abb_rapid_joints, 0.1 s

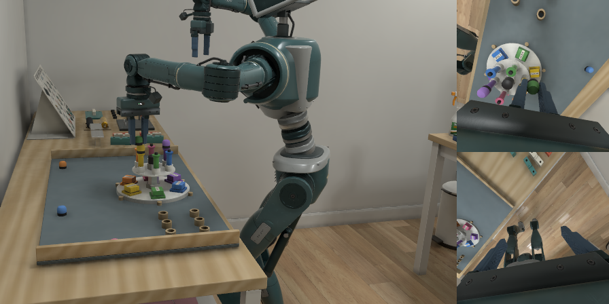R joints 139 42 -109 106 -52 96 -120, 378 -174 389, 0 0 -100, 0 -100 0, 110. L joints 52 94 -49 119 -87 92 -17, 332 425 190, 0 1 -100, 68 73 1, 23. Torso joints 401. Base. Camera -329 1688 557, 29 -92 -27, -95 -31 4
T_ROB_R: MoveAbsJ [138.8,42.0,-108.8,105.8,-52.2,95.9,-120.3], vmax, fine, tool0;
T_ROB_R: g_MoveTo 110.0;
T_ROB_L: MoveAbsJ [52.4,93.7,-49.5,119.3,-87.1,91.7,-16.6], vmax, fine, tool0;
T_ROB_L: g_MoveTo 22.7;
Set_torso [400.8];
Set_base [0.0,0.0,0.0];

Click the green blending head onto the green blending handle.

T_ROB_R: MoveAbsJ [138.7,41.9,-108.8,105.7,-52.2,95.9,-120.3], vmax, fine, tool0;
T_ROB_L: MoveAbsJ [52.3,97.4,-49.6,127.5,-84.6,89.8,-11.2], vmax, fine, tool0;
T_ROB_L: g_MoveTo 14.1;
Set_base [-0.1,0.1,0.0];
